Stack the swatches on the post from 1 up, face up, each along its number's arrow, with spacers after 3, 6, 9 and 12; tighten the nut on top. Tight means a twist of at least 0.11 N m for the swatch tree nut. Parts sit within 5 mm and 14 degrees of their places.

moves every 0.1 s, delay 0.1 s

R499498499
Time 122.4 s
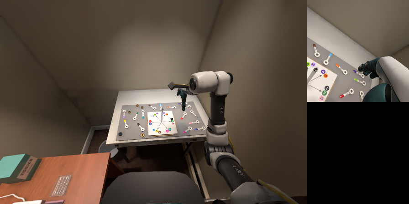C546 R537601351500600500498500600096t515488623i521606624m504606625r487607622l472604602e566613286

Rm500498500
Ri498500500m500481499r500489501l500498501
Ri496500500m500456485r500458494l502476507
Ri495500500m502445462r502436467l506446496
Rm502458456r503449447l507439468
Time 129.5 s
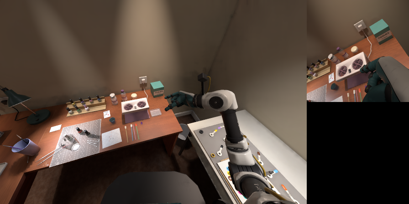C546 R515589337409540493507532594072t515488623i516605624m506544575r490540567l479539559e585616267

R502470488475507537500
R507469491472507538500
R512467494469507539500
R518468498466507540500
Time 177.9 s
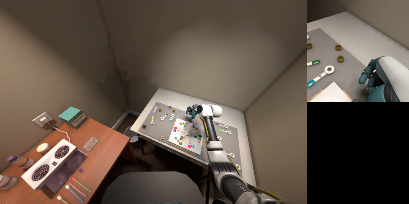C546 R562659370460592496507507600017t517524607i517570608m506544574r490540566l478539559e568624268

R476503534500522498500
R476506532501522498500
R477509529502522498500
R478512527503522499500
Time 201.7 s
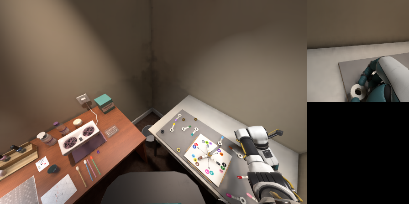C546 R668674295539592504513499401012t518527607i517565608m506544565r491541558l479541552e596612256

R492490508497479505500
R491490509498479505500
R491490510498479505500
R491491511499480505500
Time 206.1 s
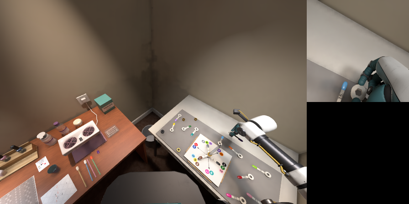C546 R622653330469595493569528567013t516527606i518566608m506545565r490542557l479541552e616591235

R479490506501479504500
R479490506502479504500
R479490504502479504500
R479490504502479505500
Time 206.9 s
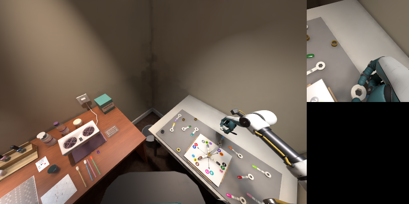C546 R607647333466592479520529593013t516527606i518566608m506545565r490542557l479541552e617589239

R480489500503479504500
R480489499503479505500
R480489498503479505500t501502499
R480489498503479505500
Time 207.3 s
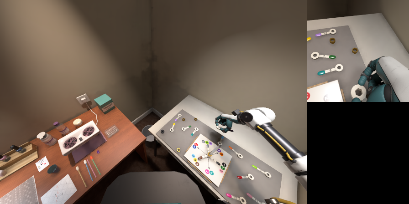C546 R600643333468591473492526596013t516527606i518566608m506545565r490542557l479541552e616590242

R480488497504480505500
R480488497504480505500
R480488495504479505500
R480488495504479505500
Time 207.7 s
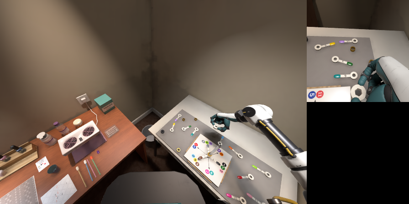C546 R593639332471590469465520592013t517527607i518565608m506545565r490542557l479541552e615591245

R481488495504479505500
R482488495504480505500
R482488494504480506500
R483489493504480505500
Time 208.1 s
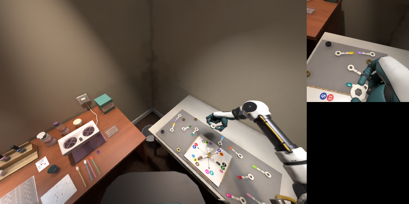C546 R586635330474590466440512579013t517527607i518565608m506545565r490542557l479541552e613594248

R484489493504481505500
R486491495503484504500
R490492496502488504500
R493495497502492503500
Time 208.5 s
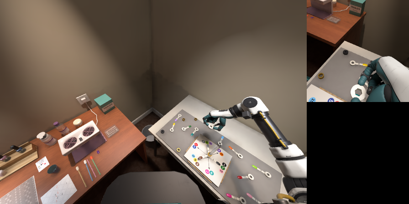C546 R580632327476591465422504562013t517527607i518565608m506545565r490542557l479541552e611597252

R495496498501495502500
R496497498501497501500
hold
R499498499
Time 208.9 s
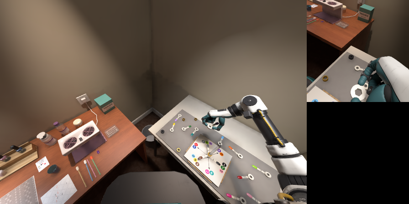C546 R578631327476591465417500556013t517527607i518565608m506545565r490542557l479541552e609598254

hold
hold
B498502495
B493506481
B486513463
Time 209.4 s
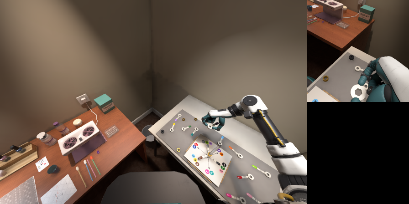C546 R578631326476591465417500555013t517527607i518565608m506545565r490542557l479541552e609598253

B481517450
B480518448
B483516455
B490510472
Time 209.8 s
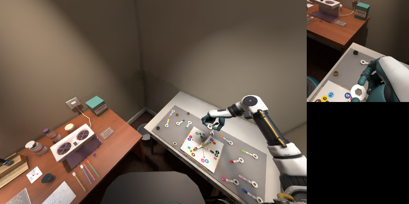C546 R578630326477591465417500555013t517527607i518565608m506545565r490542557l479541552e610597253

hold
hold
hold
hold
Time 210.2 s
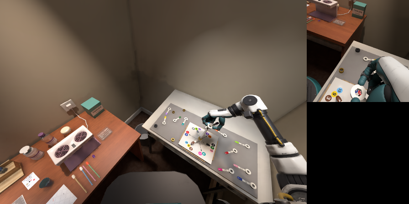C545 R579631327476591465417500555013t517527607i518565608m506545565r490542557l479541552e610598255

R497497496500500499500
hold
hold
hold
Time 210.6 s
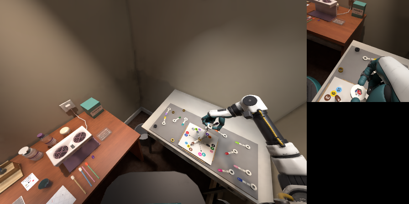C546 R578631326477591465417500555013t517527607i518565608m506545565r490542557l479541552e609598253

hold
hold
hold
R498499500499500498500
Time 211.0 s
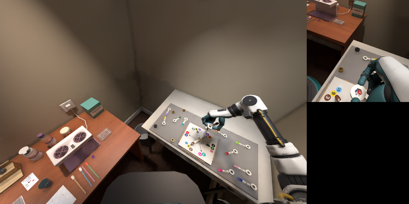C546 R579631326477591465417500555013t517527607i518565608m506545565r490542557l479541552e609598253

R498500500498499495500
R497501501497499494500
R498502501496499494500
R498506501497499495500
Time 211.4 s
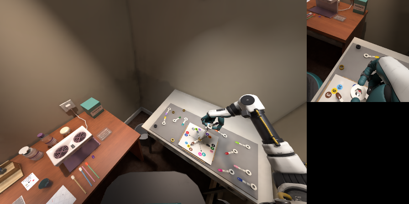C546 R579631327481591462416505555013t517527607i518565608m506545565r490542557l479541552e607600255

R499510500
R499511499
R499511499
R499510499
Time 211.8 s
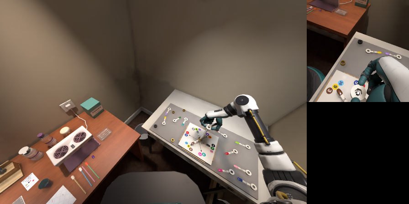C546 R579635327485590460416510554013t517527607i518565608m506545565r490542557l479541552e604604257

R499510499
R499513499
R499519499
R499527499
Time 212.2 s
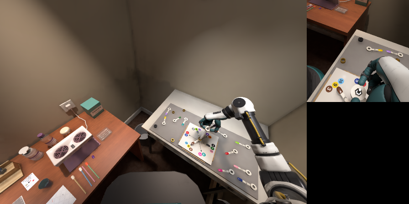C546 R579639327485590460416510554013t517527607i518565608m506545565r490542557l479541552e602606257

R499535499
R498540499
R498543499
R499539499
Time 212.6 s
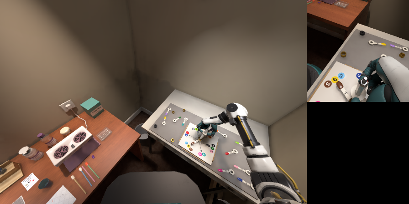C546 R579652327485590460416510554013t517527607i518565608m506545565r490542557l479541552e596611257

R499533499
R499524499
R499516499i500496499
R499509500t500501500i500499500
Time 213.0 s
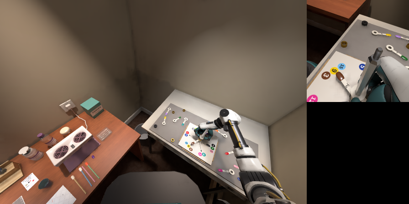C546 R579666327485590460416510554013t517527607i518565608m506545565r490542557l479541552e590616258

Rt500499500i500501500
Rt500496500i500503500
R499499499t499494501i499505499
Rt499495500i499506500m500499504r500499504l500499503
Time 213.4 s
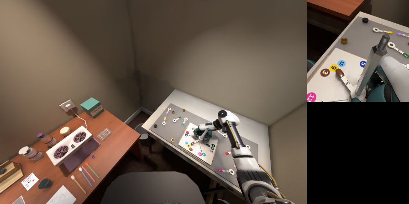C546 R579669327485590460416510554015t518526607i517567608m506545565r490542557l479541552e589617259

Rt499498500m500499507l500499504
R499498500t500500499i500502500m500499507r500499503l500499503
R500494501m500500505r500500502l500500502
R502487504501500502500r500500502l500500502
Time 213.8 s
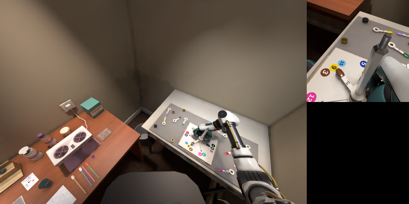C546 R579669327485590460416510554022t517521607i517572608m506544571r490541561l478540556e589617259

R507479510503500504500m500500502
R513473518504501507500r500500502l501500502
R517474520504505507500r500500502
R518482515503512505500r500500502
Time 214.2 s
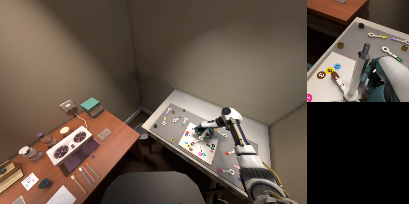C546 R581663331481591463416505554021t517522606i517572608m506543574r490541563l478540558e592613261

R519491506502518502500l500500501
R521497498501521500500r500499501
R522499494500522500500r500499501
R522500493500522500500
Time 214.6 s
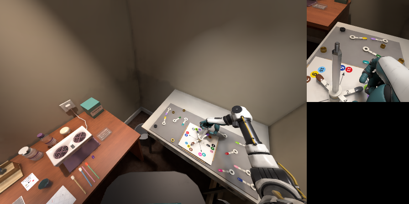C546 R588658335470591470428500570021t517522606i517572608m506543574r490541565l478540559e599608258

R522500494500522500500
R521500494500520500500
R517499494500516500500
R513499495500512500500
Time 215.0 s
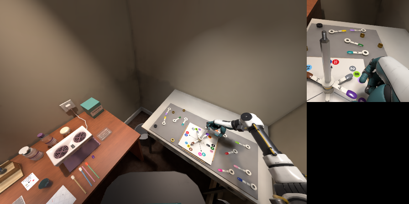C546 R596659333463591479451500587021t517522606i517572608m506543574r490540566l478540559e608602247

R508499497500508500500
R503499499500504500500
hold
hold
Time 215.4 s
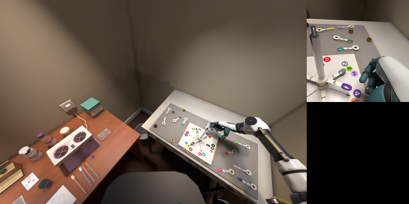C546 R600659332461590484461500592021t517522606i517572608m506543574r490540566l478540559e611598243

hold
B499502496
B495509484
B490518467
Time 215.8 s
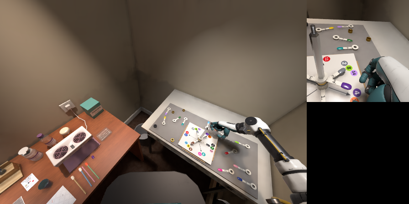C546 R600659332461590484461500592021t517522606i517572608m506543574r490540566l478540559e611598243

B487527451
B484534438
B482537433
B481538431
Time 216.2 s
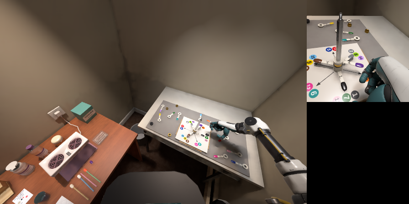C546 R599659332461591484461500592021t517522606i517572608m506543574r490540566l478540559e613598246

B483535437
B486529447
B490521461
B495511478
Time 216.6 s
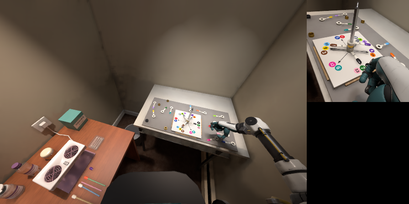C545 R601659333461591484462500592021t517522606i517572608m506543574r490540566l478540559e613598247

hold
hold
hold
hold
